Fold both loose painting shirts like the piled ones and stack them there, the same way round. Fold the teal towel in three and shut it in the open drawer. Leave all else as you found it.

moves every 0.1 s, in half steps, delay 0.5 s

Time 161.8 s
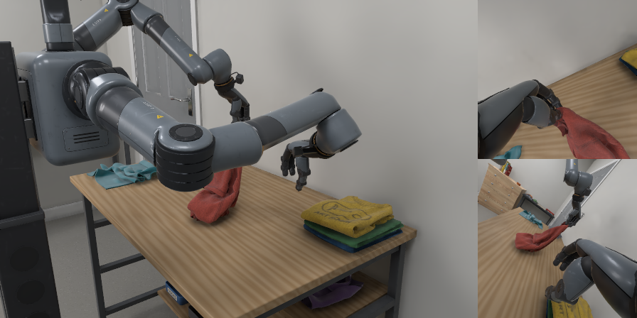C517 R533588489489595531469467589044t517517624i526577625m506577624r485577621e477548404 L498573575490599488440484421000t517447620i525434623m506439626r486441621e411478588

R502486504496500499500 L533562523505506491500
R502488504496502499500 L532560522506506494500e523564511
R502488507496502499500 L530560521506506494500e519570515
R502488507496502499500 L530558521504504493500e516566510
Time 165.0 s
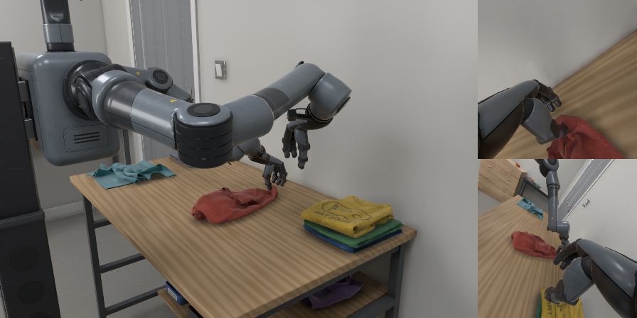C517 R536578500496599515472484595049t517514624i527580625m506580625r484580621e485540409 L530631599507600506425509434045t517483624i526421624m506421624r485425621e431538584

R498512534497500500500 L492452509499518504500
R501512534497500500500 L490456510499518504500
R502514535497500497500 L489464512497520503500
R502516535497500497500 L488470513497522503500
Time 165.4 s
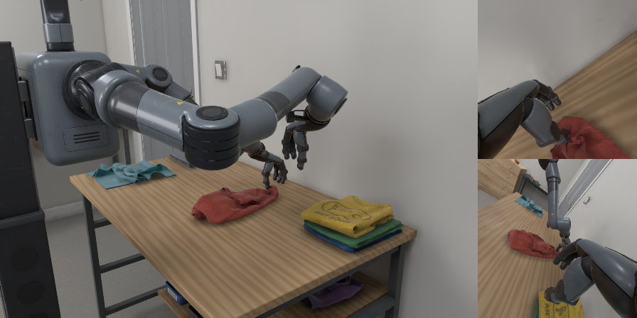C517 R536581506496599513472486595049t517514624i527580625m506580625r484580621e487542413 L530628600506600505423508437051t517487624i527420624m506420624r484420621e430536585

R501516537 L483474515499522501500
R501516537499500499500 L479474516499524501500e475476529
R498516537496500499500 L478474517499526501500e472476529
R498516537 L475476520500526503500e475472523
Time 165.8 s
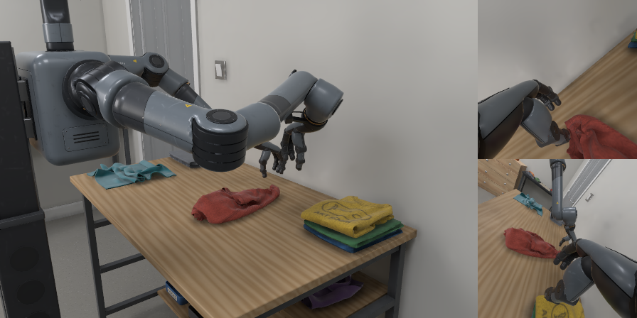C517 R536584513497599511472489595049t517514624i527580625m506580625r484580621e490545418 L528618602505600503415506447051t517487624i527420624m506420624r484420621e427526591

R501518537499502499500 L471478522500526503500e474470522
R499518535499502499500 L468482519499528504500e475476520
R499518535497500497500 L467480521497528503500e475472518
R499516535 L464484521499528501500e478472515
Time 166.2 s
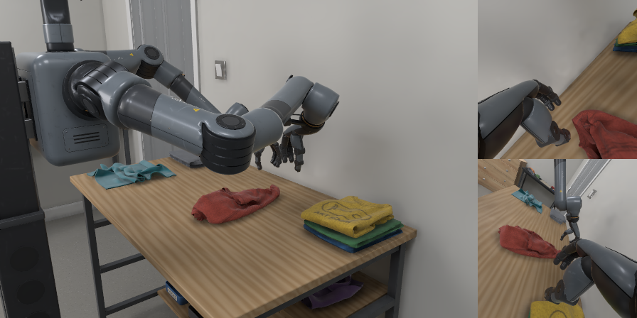C517 R536588521497600509472491596049t517514624i527580625m506580625r484580621e493548424 L524613605504600502407504463051t517487624i527420624m506420624r484420621e422520597

R499516535499500499500 L464488521500528503500e478480515
R498518534497500500500 L465490519500528503500e469500523
R498518534 L464494518500530503500e457520534
R498518534499500499500 L464496518500530503500
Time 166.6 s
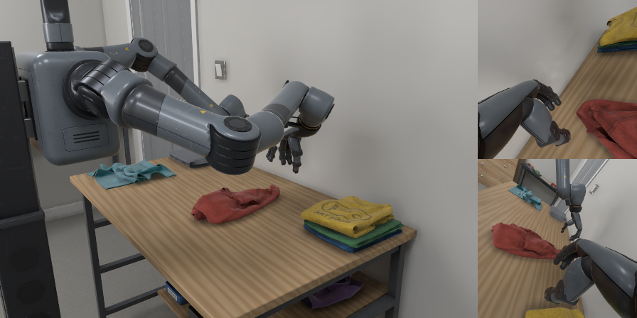C517 R536592529498600507473493596049t517514624i527580625m506580625r484580621e496550431 L518608609502600501401502483051t517487624i527420624m506420624r484420621e417515602

R498514534497500497500 L464496518500528503500
R498516531 L464498515500528500500
R499516530499500499500 L463498512500528500500
R498516528499500499500 L465500511500526500500
